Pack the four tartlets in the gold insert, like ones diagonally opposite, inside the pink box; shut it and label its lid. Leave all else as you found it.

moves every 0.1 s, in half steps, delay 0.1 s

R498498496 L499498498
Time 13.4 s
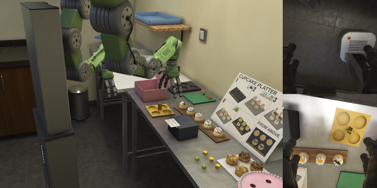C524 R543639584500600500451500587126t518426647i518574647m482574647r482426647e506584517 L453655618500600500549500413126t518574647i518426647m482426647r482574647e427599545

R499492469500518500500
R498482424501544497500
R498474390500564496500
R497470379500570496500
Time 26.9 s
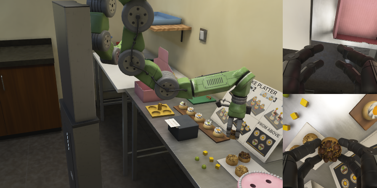C524 R601650504501600500541500591031t519477646i518524646m482523646r482476646e525596495 L487644671500600500545500411024t518520647i518480647m482480647r482520646e461595600

R441490585501502502500
R440490588501502502500
R440492588
R440494588501502502500
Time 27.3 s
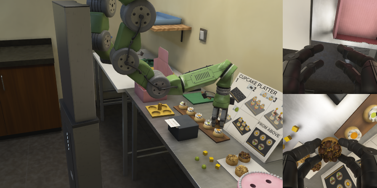C524 R589648522501600499542500591031t519477646i518524646m482523646r482476646e517595498 L487644671500600500545500411024t518520647i518480647m482480647r482520646e461595600

R440496588501504502500
R439498586
R439500586503502501500
R439502586
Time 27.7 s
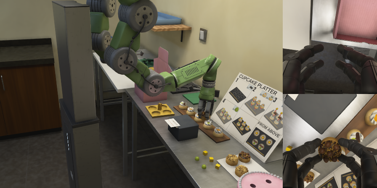C524 R579648538501600499544500590031t519477646i518524646m482523646r482476646e512594500 L487644671500600500545500411024t518520647i518480647m482480647r482520646e461595600

R440504588503502501500
R442508587
R442508587501502502500e501502522
R440510588e502502526
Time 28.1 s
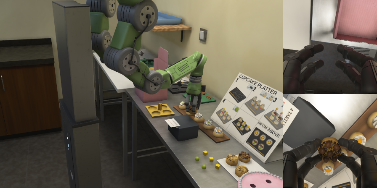C524 R566650558501600499545501589031t519477646i518524646m482523646r482476646e511594504 L487644671500600500545500411024t518520647i518480647m482480647r482520646e461595600

R439510586503502501500e503500528
R441512585503502501500e503496532
R441512585503502501500e504496538
R441512585503502501500e505498545 Le500498500
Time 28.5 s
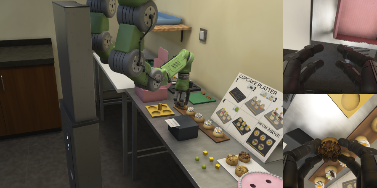C524 R555652574500600499546500589031t519477646i518524646m482523646r482476646e511594511 L487644671500600500545500411024t518520647i518480647m482480647r482520646e461595600

R441512585503502501500
R441512585503502501500
R445512581
R464506551501502502500
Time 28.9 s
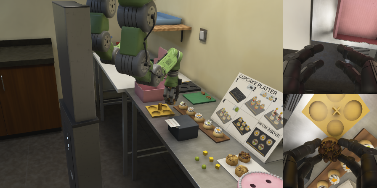C524 R543656593500600500547500588031t519477646i518524646m482523646r482476646e512592521 L486644672500600500545500411024t518520647i518480647m482480647r482520646e461595600

hold
R497498499
Rt499504499i501492498m501493498r501507498
R501498497502500499500i501492498m501493498r501507498
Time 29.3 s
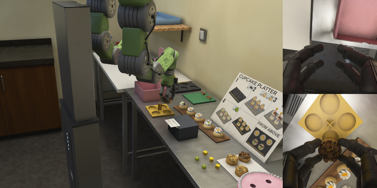C524 R542656594500600500548500588031t519477646i518524646m482524646r482476646e512592523 L487644671500600500545500411024t518520647i518480647m482480647r482520646e461595600

R501498497i501492498m501493498r501507498
R501512497i501493498m501493498r501507498
R501538497
R501554497
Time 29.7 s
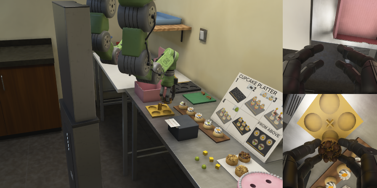C524 R542659594500600500548500588031t518476646i518524646m482524646r482475646e512593523 L486644671500600500545500411024t518520647i518480647m482480647r482520646e461595600

R501552497t500506499i501492498m501492498r501508498
R499544498t500507498i501491497m501491497r501510497
R499534498t500508498i501489497m501489497r501511497
R498528496i501488497m501489497r501512497
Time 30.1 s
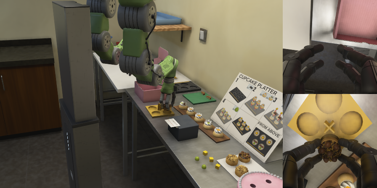C524 R542670594500600500548500588031t519477646i518524646m482524646r482476646e512595524 L487644671500600500545500411024t518520647i518480647m482480647r482520646e461595600

R499524498t500507498i501491498m501491498r501509498
R499518498t500503499i500495499m500495499r500505499
Rt500499500i500500499m500499500r500499500
Ri500501500m500501500
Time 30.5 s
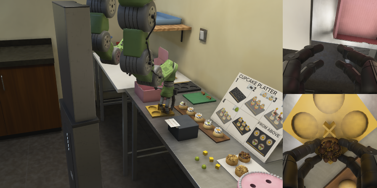C524 R542673594500600500548500588032t519476646i518524646m482524646r482475646e512596524 L486644671500600500545500411024t518520647i518480647m482480647r482520646e461595600

Rt500499500i500501500m500502500r500499500
Rt500498500i500502500m500502500r500498500
Rt500497500i500503500m500502500r500497500
Rt500497500i500503500m500503500r500497500
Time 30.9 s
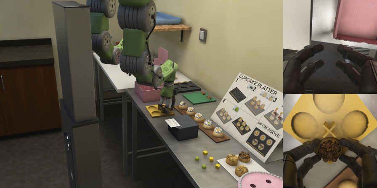C524 R542673594500600500548500588039t519473647i518527646m482527646r482472646e512596524 L486644671500600500545500411024t518520647i518480647m482480647r482520646e461595600

Ri500502500m500502500
Rr500499500
Rt500499500i500501500m500501500
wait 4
R500500496
hold
hold
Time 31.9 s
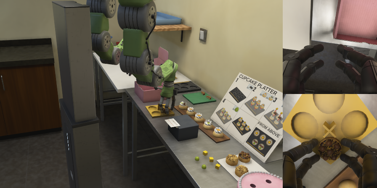C524 R542673594500600500548500588042t519471647i518529646m482529646r482471646e512596524 L486644671500600500545500411024t518520647i518480647m482480647r482520646e461595600

hold
R499468498
R500440496t500497500i500503500m500503500r500497500
R504426491t500496500i500504500m500504500r500496500
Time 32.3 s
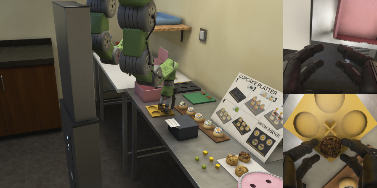C524 R542665594500600500548500588045t519469647i518530646m482530646r482469646e512595523 L487644672500600500545500411024t518520647i518480647m482480647r482520646e461595600

R512436480m500504500
R530448455500496500500
R548462427498492501500
R561472409498490501500
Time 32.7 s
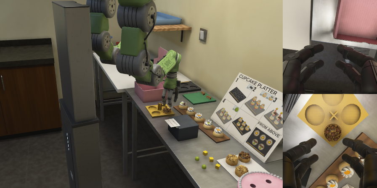C524 R548656586500600501545499589050t519467647i518533646m482533646r482467646e512593517 L486644672500600500545500411024t518520647i518480647m482480647r482520646e461595600

R565478405500490500500
R566480402500490500500
R564480403497492499500
R566482402497492499500
